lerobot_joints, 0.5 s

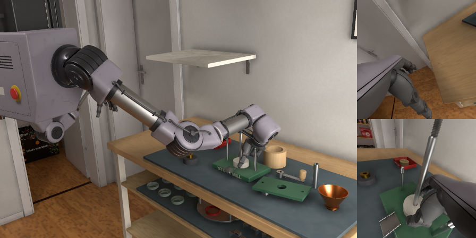R joints 26 39 65 74 -77 -29, 536 -462 55, -14 40 -91, 94 33 0, 56, tips 15 9 125, 23 80 125, 5 80 125, -12 43 56, -28 40 50. L joints 21 2 108 2 -92 1, 556 281 150, 0 0 -100, -100 0 0, 96, tips 15 12 123, 26 -105 124, 5 -106 125, -16 -106 122, -40 -102 103. Torso joints 524. Base. Camera -636 -1012 641, 77 55 -30, 57 -82 -5
{"right_j1.pos": 26.1, "right_j2.pos": 39.0, "right_j3.pos": 64.8, "right_j4.pos": 74.3, "right_j5.pos": -77.0, "right_j6.pos": -29.3, "right_grip.pos": 58, "right_thumb_x.pos": 15.4, "right_thumb_y.pos": 9.3, "right_thumb_z.pos": 124.7, "right_index_x.pos": 23.5, "right_index_y.pos": 79.7, "right_index_z.pos": 125.5, "right_middle_x.pos": 5.0, "right_middle_y.pos": 80.1, "right_middle_z.pos": 125.2, "right_ring_x.pos": -11.8, "right_ring_y.pos": 43.3, "right_ring_z.pos": 55.5, "right_little_x.pos": -27.7, "right_little_y.pos": 40.1, "right_little_z.pos": 50.5, "left_j1.pos": 20.8, "left_j2.pos": 2.2, "left_j3.pos": 107.9, "left_j4.pos": 2.1, "left_j5.pos": -91.7, "left_j6.pos": 0.7, "left_grip.pos": 100, "left_thumb_x.pos": 15.0, "left_thumb_y.pos": 12.0, "left_thumb_z.pos": 123.1, "left_index_x.pos": 25.9, "left_index_y.pos": -105.4, "left_index_z.pos": 124.4, "left_middle_x.pos": 5.0, "left_middle_y.pos": -106.2, "left_middle_z.pos": 125.3, "left_ring_x.pos": -16.1, "left_ring_y.pos": -106.4, "left_ring_z.pos": 121.7, "left_little_x.pos": -39.7, "left_little_y.pos": -102.0, "left_little_z.pos": 103.2, "t1.pos": 523.7, "forward.pos": 0.0, "left.pos": 0.0, "turn_left.pos": 0.0}

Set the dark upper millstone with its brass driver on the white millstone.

{"right_j1.pos": 25.2, "right_j2.pos": 42.3, "right_j3.pos": 72.2, "right_j4.pos": 76.2, "right_j5.pos": -79.4, "right_j6.pos": -22.9, "right_grip.pos": 79, "right_thumb_x.pos": 15.3, "right_thumb_y.pos": 1.4, "right_thumb_z.pos": 124.7, "right_index_x.pos": 24.7, "right_index_y.pos": 92.1, "right_index_z.pos": 125.5, "right_middle_x.pos": 5.0, "right_middle_y.pos": 93.1, "right_middle_z.pos": 125.3, "right_ring_x.pos": -11.6, "right_ring_y.pos": 40.8, "right_ring_z.pos": 64.7, "right_little_x.pos": -27.0, "right_little_y.pos": 37.8, "right_little_z.pos": 58.0, "left_j1.pos": 20.8, "left_j2.pos": 2.2, "left_j3.pos": 107.8, "left_j4.pos": 2.1, "left_j5.pos": -91.6, "left_j6.pos": 0.7, "left_grip.pos": 100, "left_thumb_x.pos": 15.0, "left_thumb_y.pos": 11.9, "left_thumb_z.pos": 123.1, "left_index_x.pos": 25.9, "left_index_y.pos": -105.4, "left_index_z.pos": 124.4, "left_middle_x.pos": 5.0, "left_middle_y.pos": -106.2, "left_middle_z.pos": 125.3, "left_ring_x.pos": -16.1, "left_ring_y.pos": -106.3, "left_ring_z.pos": 121.7, "left_little_x.pos": -39.7, "left_little_y.pos": -102.0, "left_little_z.pos": 103.2, "t1.pos": 523.8, "forward.pos": -0.1, "left.pos": -0.1, "turn_left.pos": 0.0}
